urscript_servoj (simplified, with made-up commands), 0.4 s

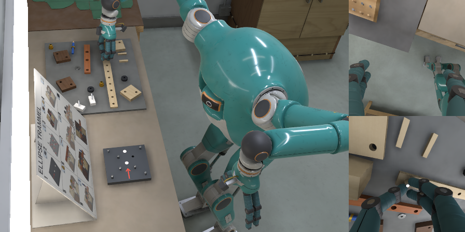R joints 118 126 -104 123 104 -63 -81, 378 -441 36, 18 16 -97, -15 98 14, 0, tips 0 -8 145, 12 10 147, -12 6 146. L joints 68 132 -30 107 -53 95 -78, 353 463 238, 0 0 -100, 0 -100 0, 126, tips 0 75 145, 12 -74 147, -12 -74 147. Torso joints 376. Base. Camera 929 986 1339, -37 -57 -73, -89 46 9
right: servoj([2.0632, 2.2027, -1.8071, 2.1474, 1.8143, -1.0920, -1.4131])
right: rq_move(255)
right: set_thumb([0.000, -0.008, 0.145])
right: set_index([0.012, 0.010, 0.147])
right: set_middle([-0.012, 0.006, 0.146])
left: servoj([1.1832, 2.3110, -0.5266, 1.8589, -0.9221, 1.6526, -1.3542])
left: rq_move(0)
left: set_thumb([0.000, 0.075, 0.145])
left: set_index([0.012, -0.074, 0.147])
left: set_middle([-0.012, -0.074, 0.147])
set_torso([0.376])
set_base([0.000, 0.000, 0.0000])

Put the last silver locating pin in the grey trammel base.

right: servoj([2.0653, 2.2050, -1.8007, 2.1473, 1.8183, -1.0995, -1.4135])
right: rq_move(254)
right: set_thumb([0.000, -0.004, 0.144])
right: set_index([0.012, 0.004, 0.145])
right: set_middle([-0.012, 0.006, 0.145])
set_base([0.000, 0.000, -0.0001])
